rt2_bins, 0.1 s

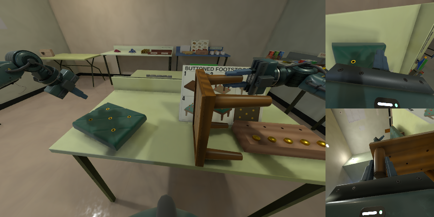R 503 -222 1067, 10 99 -11, 3 -11 -99, 30. L 568 392 954, 48 -23 -84, 76 -36 54, 0. Base. Camera 118 2 1203, 82 2 -57, 3 -100 0

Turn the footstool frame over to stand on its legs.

0 127 117 124 139 127 128 254 128 128 128 128 128 128 255 128 128 128
